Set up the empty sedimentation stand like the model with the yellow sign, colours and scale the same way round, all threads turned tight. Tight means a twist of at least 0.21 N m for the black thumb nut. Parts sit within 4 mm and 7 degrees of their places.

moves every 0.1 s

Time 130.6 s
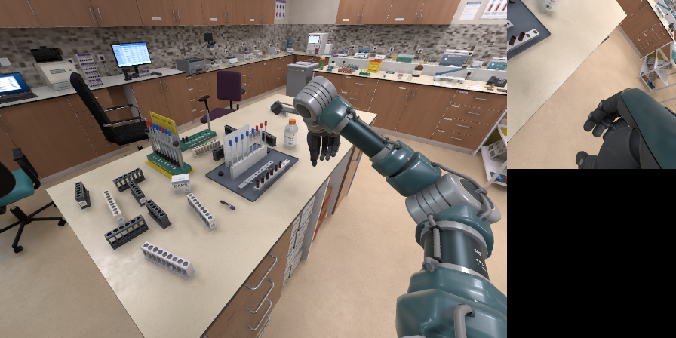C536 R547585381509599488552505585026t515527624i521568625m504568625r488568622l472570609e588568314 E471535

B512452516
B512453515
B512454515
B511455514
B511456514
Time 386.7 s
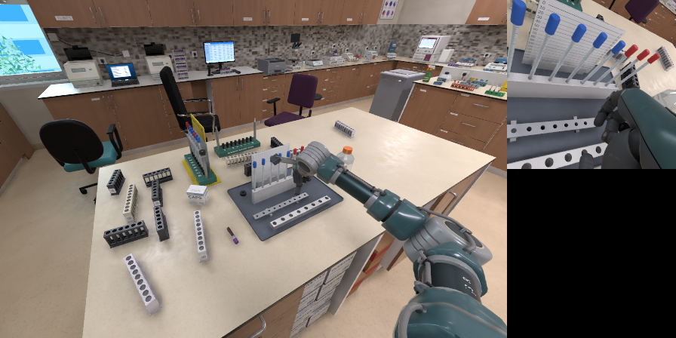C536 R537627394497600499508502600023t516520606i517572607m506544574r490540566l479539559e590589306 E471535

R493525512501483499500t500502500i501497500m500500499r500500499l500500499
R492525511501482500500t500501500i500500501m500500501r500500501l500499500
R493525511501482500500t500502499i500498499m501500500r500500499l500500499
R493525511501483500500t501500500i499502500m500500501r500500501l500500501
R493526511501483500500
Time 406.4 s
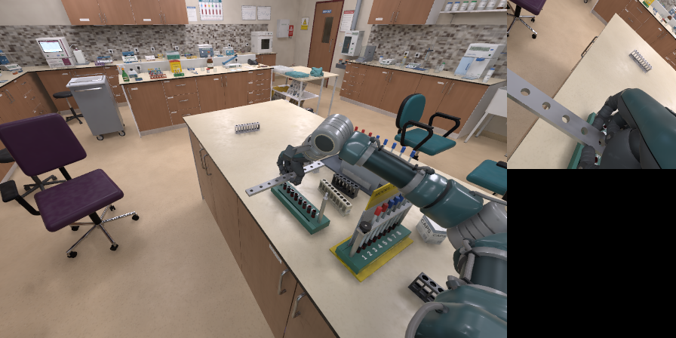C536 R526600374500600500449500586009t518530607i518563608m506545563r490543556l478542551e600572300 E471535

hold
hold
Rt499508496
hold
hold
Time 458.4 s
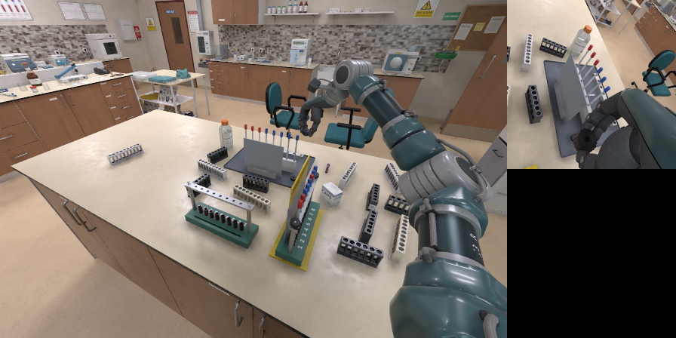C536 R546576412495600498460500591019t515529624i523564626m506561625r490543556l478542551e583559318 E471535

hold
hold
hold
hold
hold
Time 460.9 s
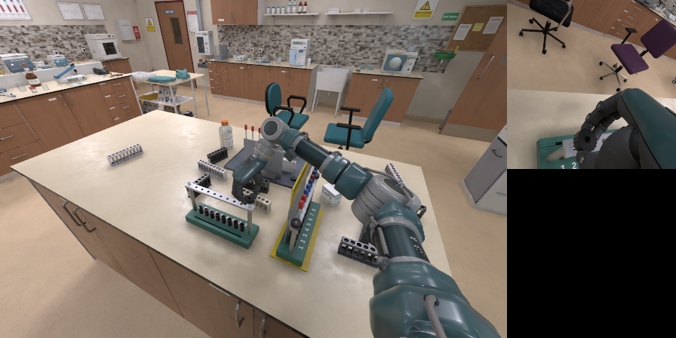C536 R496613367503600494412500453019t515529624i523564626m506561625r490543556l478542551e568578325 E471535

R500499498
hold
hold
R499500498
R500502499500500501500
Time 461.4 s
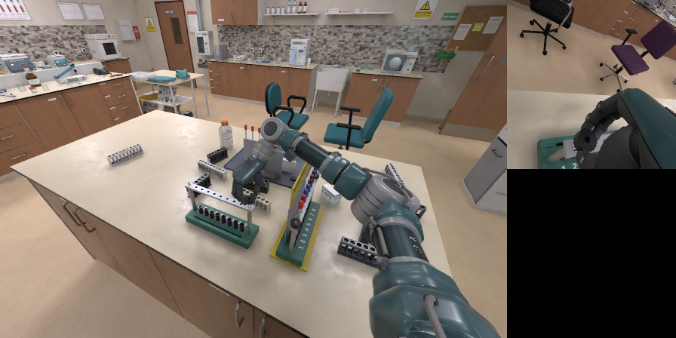C536 R495614367503600494412500453019t515529624i523564626m506561625r490543556l478542551e567578325 E471535

R500504499
R500505498
R500505498
R500505498
R500505498
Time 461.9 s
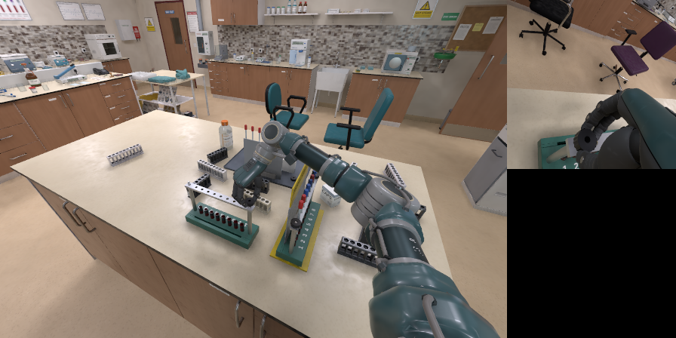C536 R496616367502600494412499452019t515529624i523564626m506561625r490543556l478542551e568579325 E471535

R500506498
hold
R500501498501500500500t502511498m501497499
hold
hold
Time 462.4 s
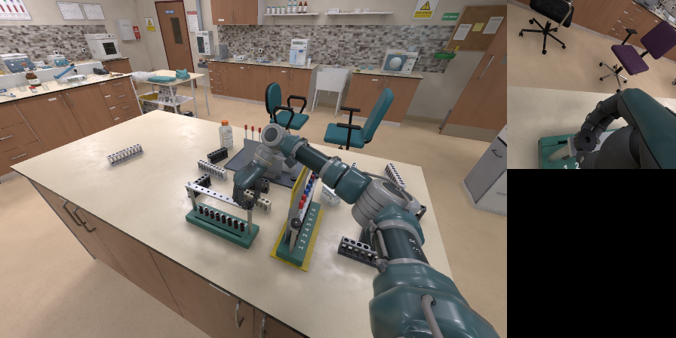C536 R496618367502600495412499452019t515529624i523564626m507561625r490543556l478542551e568580324 E471535

R500498499500508500500e507496498
R501498499500519500500
R501498499500533500500
R502498499500545500500
R502498498500549500500
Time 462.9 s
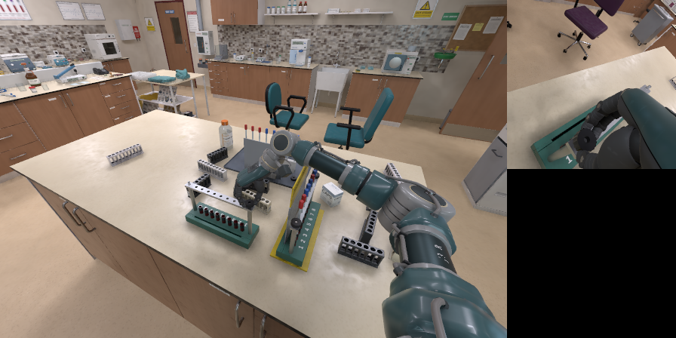C536 R496618367500600494400500504019t515529625i524564626m507562625r490543556l478542551e579577319 E471535

R501498498500548500500
R501498498500547500500
R500498497501545500500
R500499497501544500500
R500499497500545501500
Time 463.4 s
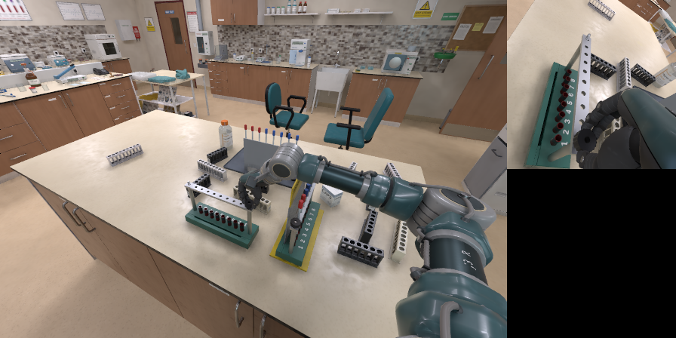C536 R496618367495600496436500577019t515529625i524564626m507562625r490543556l478542551e589574313 E471535

R500499497500546500500
R499499497500548500500t504511497
R499499497500551500500
R498499497500553500500
R498499497500548499500
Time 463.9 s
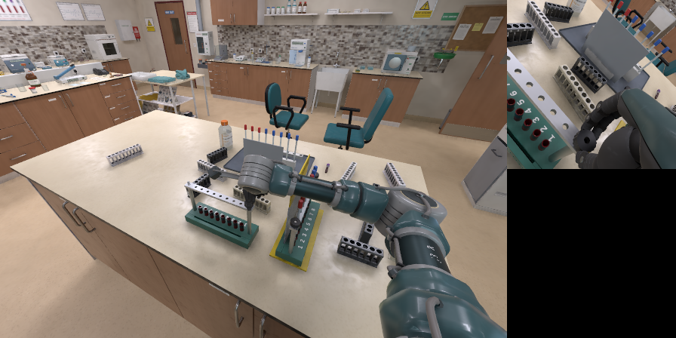C536 R496618367493600501521500598019t515528625i523563626m507561625r490543556l478542551e577580320 E471535

R498499498501529499500
R498499498
hold
hold
Rt503509498i499494498m499498499
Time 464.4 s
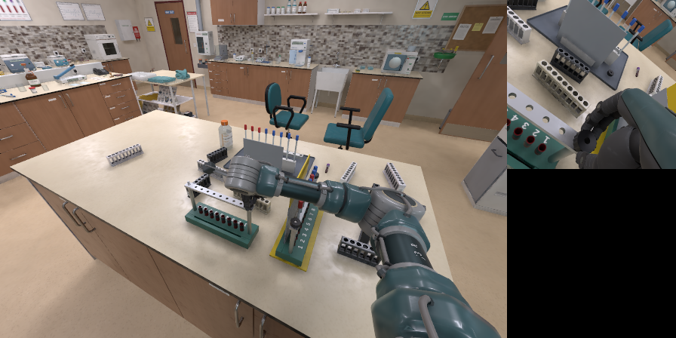C536 R496618367494600503536499593019t515528625i523563625m507561625r490543556l478542551e571583322 E471535

R498499499500498500500t501503500i500498500m500499500
R499499499500494500500t500499500i500501500m500501500
R499499499500487499500t500499500i500501500m501502500
R499499498500473499500t500498500i500502500m500503500
R499499498500460499500t500498500i500503500m500503500e533484484
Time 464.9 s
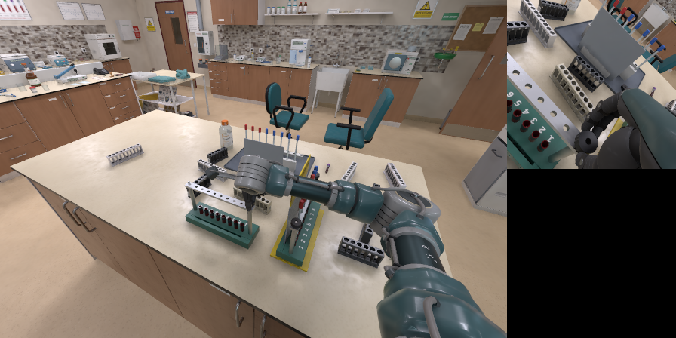C536 R497618367495600501508499600024t514525625i524565626m507563625r490543556l478542551e576581320 E471535

R500498498500454499500t500494500i500507500m500508500r500499502l500499501
R499498498500453499500t501492499i500511499m500514499r500498504l500499504
R499499499501453499500t501495500i500508500m500511500l500499503
R498499500501454499500i500504500m499505500r500499506l501499505
R499499500501455499500l500500503
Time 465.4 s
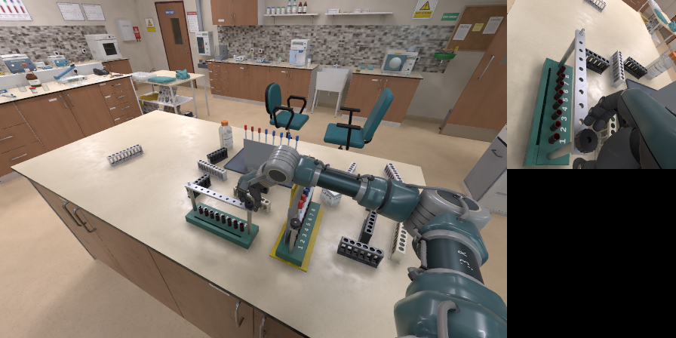C536 R496618367499600498430501571042t515518625i524575626m506576625r490541561l478540556e588575313 E471535

R499499500502455500500r500500504l500500503
R498499499502454500500r500500502l500500502
R497499498501456500500r500500502
R497498498501470500500r500500502
R498499499l501500501
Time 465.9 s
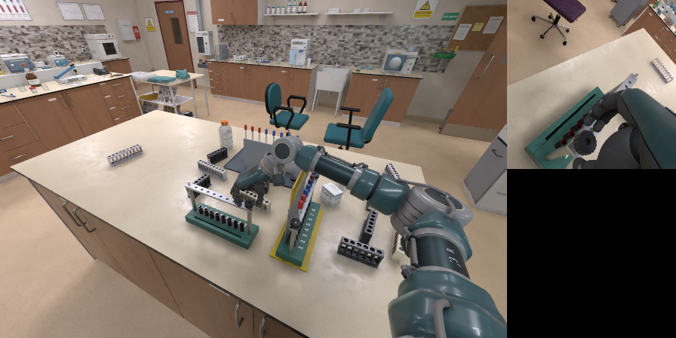C536 R495618367500600500401500512042t515519625i524575626m506575625r490541565l478540558e584577316 E471535

hold
R500499497500500500500r500499501l500499501
Rt500504499i500497499m500498500l500499501
Rt500509499i500492500m500493500
R499500499500501500500t500513500i500488500m500488500
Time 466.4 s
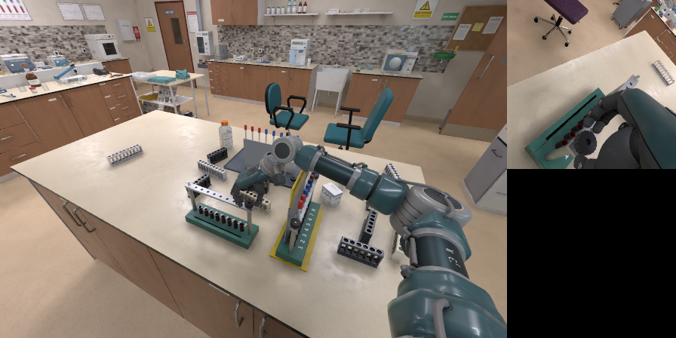C536 R495618367500600500401500511032t515524624i524570625m506571625r490540567l478539560e584577316 E471535

R500500498500502500500t500511500i500489500m500488500
Rt500500499i500500499m500501500r500500499
R499500498500501500500t500503498i500501499m500503499r500501498l500500498
R499500498500501500500t501507497i499498498m500501498r500500497l501500497
R499499498500502500500t501510497m500497498r500500497
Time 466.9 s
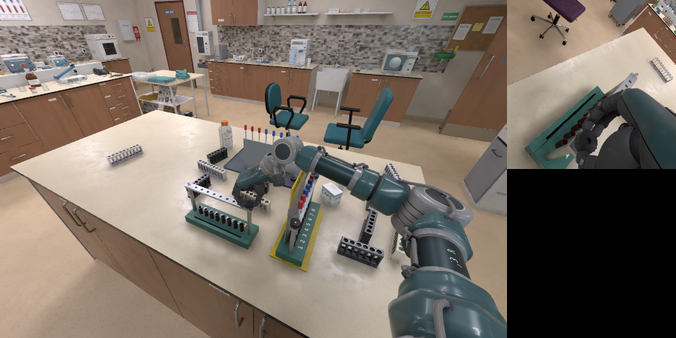C536 R496618367500600500401500514023t515528623i523566624m506566624r490540564l479539558e584577316 E471535

R499498498500503500500t501511498i499495499m500495499r500500497l501501497
R498498498501508500500r500500497
R498499499501516500500r500500497l501500498
R499499499500529500500t502511497i500495499r500500497l500500498
R499499499500539500500t503512497i500495499m500498499l500500498
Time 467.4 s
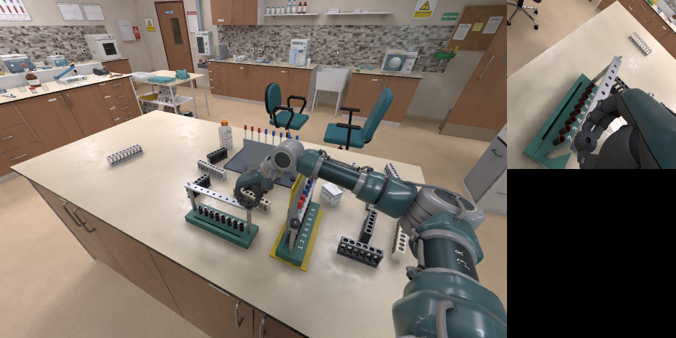C536 R496618367500600500411500545020t514529624i524565625m506563624r490540560l479540554e586575314 E471535

R499499499500544500500m500498500r500501497l500500498
R499500499500546500500l500501498
R499500499500548500500i499494499
R498500499500551500500m500498499r499501498
R499500499501554500500l500501499
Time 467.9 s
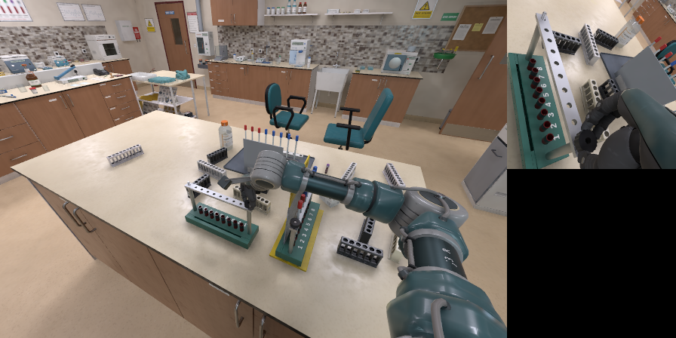C536 R496618367499600499477501597019t513529624i524564625m506562624r490541557l479541552e583578317 E471535

R499500499501556499500t504512497i499495499
R499500499500553499500t505512497r500502499l500501499e457514520
R499500500500534499500
R499500500500513499500
hold
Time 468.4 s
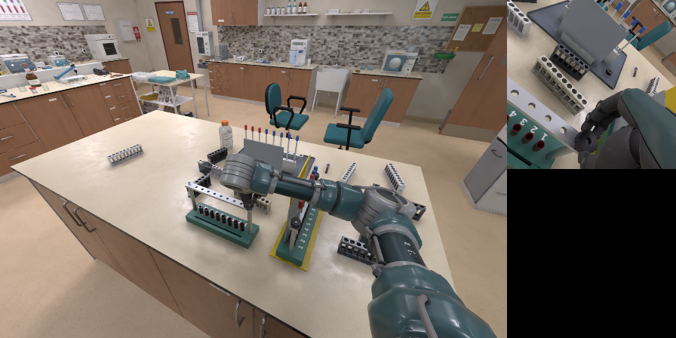C536 R496618367499600500536500593019t513529624i524564625m506562624r490543556l478542551e568583324 E471535

hold
R499499499500500500500
hold
Rt506512497
hold
R499500499t505511498i499496499
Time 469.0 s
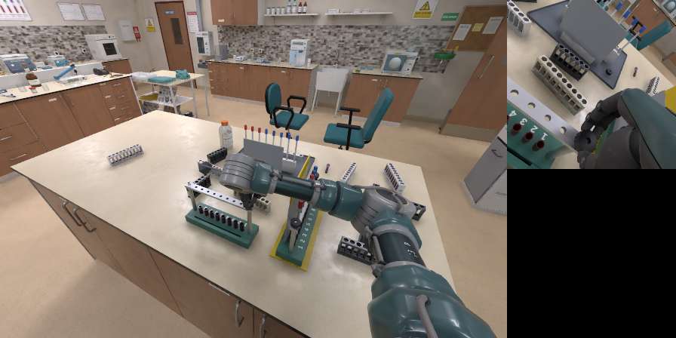C536 R496618367499600500536500593019t514529624i524564625m506563624r490543556l478542551e567583324 E471535

Rt502505499i500498499m500499500
Rt499500500i500501500m500501500
R499500500500495499500t499499500
R499500499500489499500t500498500i500502500m500502500
R500500498501473500500t501498500i500503500m500503500
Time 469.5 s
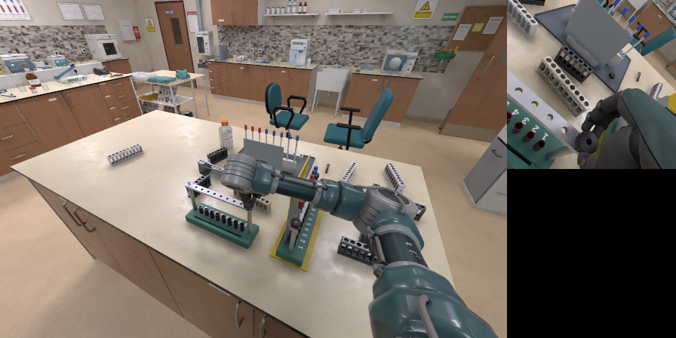C536 R496618367500600500529500596023t513527624i524565625m506564624r490543556l478542551e569583323 E471535

R500499497501456501500t501496500i500505500m500505500
R501498497500447500500t501492500i500508500m500511501r500499502l500499501
R501498498500445500500t501493500m500508501r500498506l501498505
R499499499500448501500t501496500r500498504l500498504e528481484
R499499500501452501500t501499500i500502500r500498507l501498506
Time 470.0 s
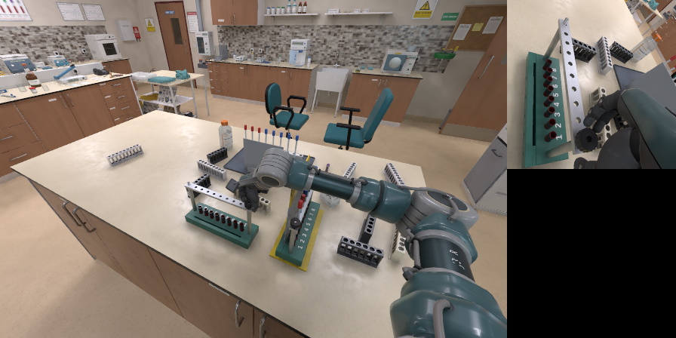C536 R496618366501600499443501582040t514519624i524574625m506574625r490541560l478540554e586576315 E471535

R499498500501455501500
R498499499500455501500r500500505l501500504
R498499500500456501500r500500502l500500502
R498499499500470501500
R498499498500488501500
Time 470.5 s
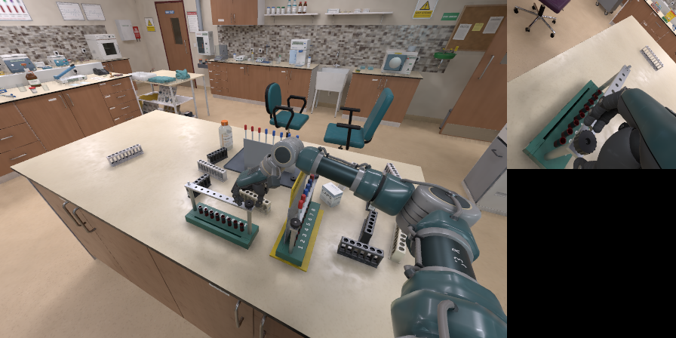C536 R495618367500600500402500522041t515519624i524575625m506574625r490540566l479539559e585575315 E471535

hold
hold
R500499498500500500500
hold
R499500499t500504500i500496500m500497500
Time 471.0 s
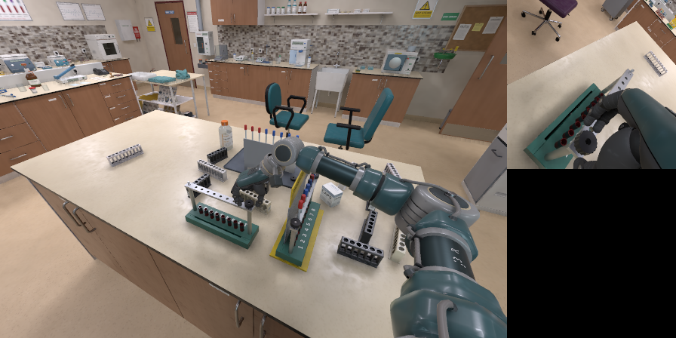C536 R496618367500600500402500520041t515519624i524575625m506574625r490540566l478539559e585575315 E471535

R499500499500501500500t500510500i500491500m500491500
Rt500512500i500489500m500489500
R500499498500501500500t500511500i500489500m500489500
R500499498500501500500t501501499i499501500m500501500
R499500499500502500500t501505498i499501499m500502499r500500498l501501498
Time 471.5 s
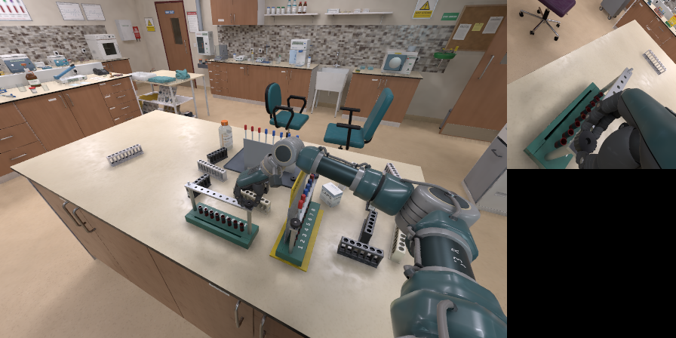C536 R496618367499600500402500522022t515527625i524565626m506563625r490540566l478539559e585575315 E471535

Rt501509496i499498498m500501498r500500497
R499499498501501500500t501510497m500498499l501501497
R498498498501504500500t501511497i500495499m500496499r500500497
R498498498500512500500t501510498r500500497l500500498
R498499498500522500500l500500498
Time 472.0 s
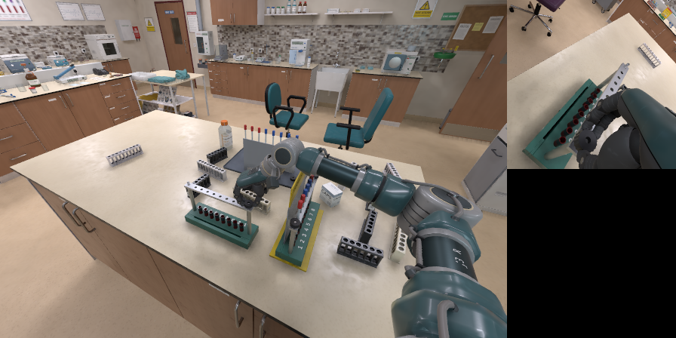C536 R495618367500600500405500530020t515529623i524565625m506563623r490540562l479540556e586575314 E471535

R499499498500533500500t502511498r500500497l500500498
R499499498500541500500i499496499l500501498
R499499498500546500500t504511497i499495499m500498500r500501497l500501498
R499499498500548500500l500501498
R499500499500550500500l500501498
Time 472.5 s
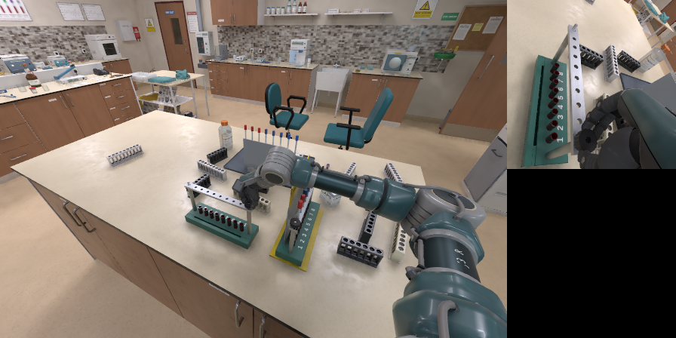C536 R496618367500600499449500586019t514530624i524565625m506563624r490541558l479541553e586576315 E471535

R499500499500554500500r500501499
R499500498500556499500
R499500499500557499500
R499500498500544499500t504511497r499501499
R499499498501522499500e480503508
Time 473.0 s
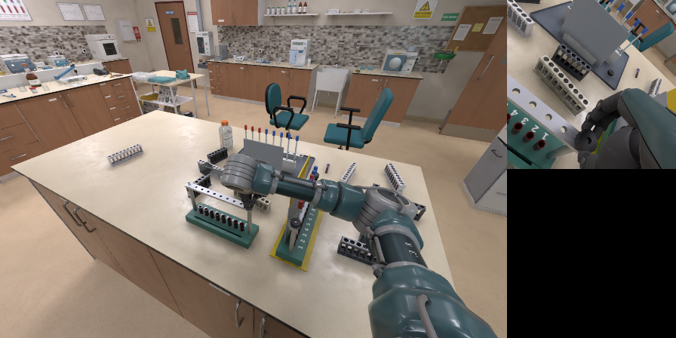C536 R496618367499600500539501592019t513529623i524564625m506562624r490542557l478542551e567584324 E471535

hold
Rt506511497r500501499
R499500499500501500500
hold
hold
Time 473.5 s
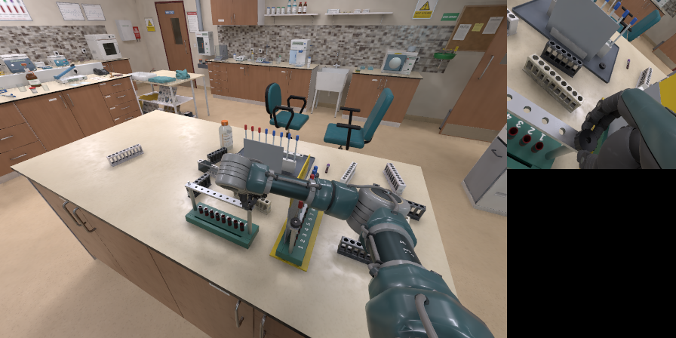C536 R496618367500600500545500589019t515529624i524565625m506562624r490543556l478542551e565583325 E471535

R499500499500499500500t502506499i499497500m500499500
R499500499500498500500t499500500i500499500m500499500
R500500499500494500500t500499500i500501500m500501500
R500500499500487500500t500498500i500502500m500502500
R499499498500473500500t501498500i500503500m500503500
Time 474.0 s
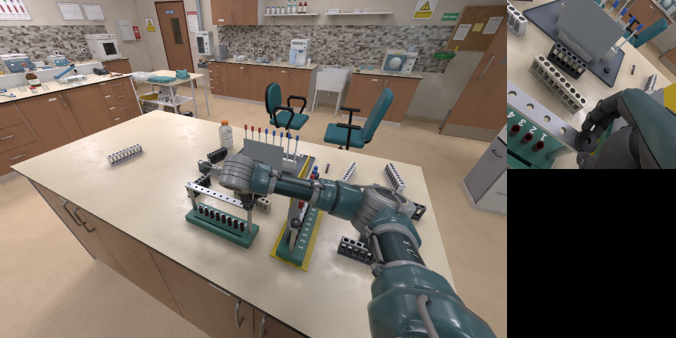C536 R496618367500600500535500594023t514527624i524566625m506563624r490543556l478542551e568583324 E471535

R499499497500461500500t500498500i500503500m500504500
R500498497501455500500t501493500i500507500m500510500r500498504l500498502
R500498498501453500500m500510501r500499504l501497503e536484481
R500499499500453500500i500505500m500507501r500498507l501498505
R499499500500453501500
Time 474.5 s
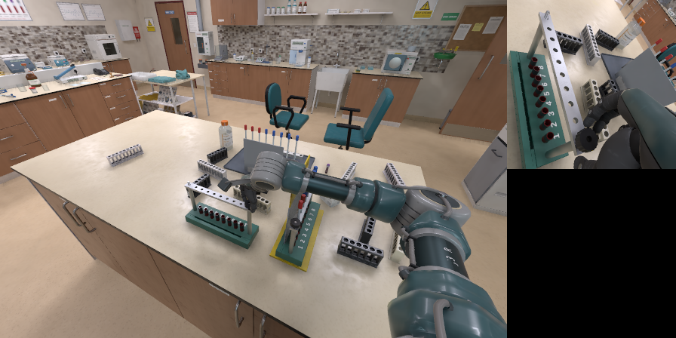C536 R496618366501600500458501591039t515520624i524573625m506575625r490541560l479539554e584576316 E471535

R499499500500454501500r500500504
R499498500500455501500i500501500r500500502l500500502
R498498500500456501500r500500502
R497498500500457501500r500500502l500500502
R497498500500470501500r500500502l500500502
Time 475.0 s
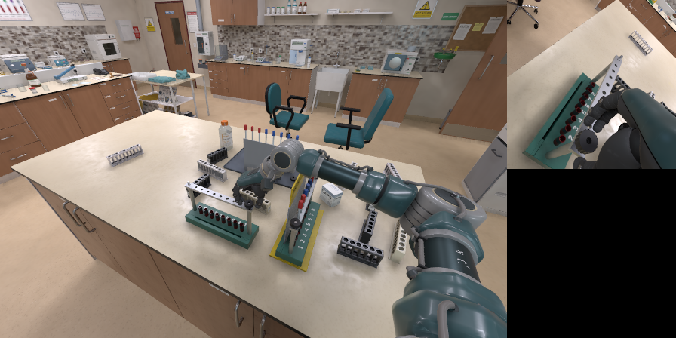C536 R496618367501600500408501538041t515519624i524575625m506575625r490541565l479539558e586575315 E471535

R498498499501487501500
hold
R501500497500500500500
R500500498
Ri500499500m500499500
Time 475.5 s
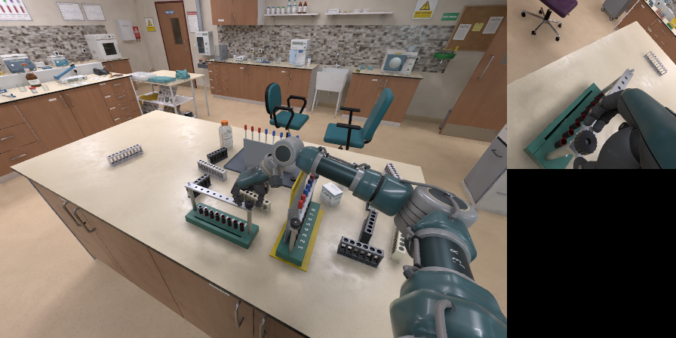C536 R495618367500600500402500520041t515519624i524575625m506575625r490541566l478539559e585576315 E471535

Rt500506500i500493500m500493500
R499499498500501500500t500511500i500488500m500489500
R500499498i500488500m500488500
R500499498500501500500t500509500i500495500m500495500
R499500498500502500500t500496500m500495500
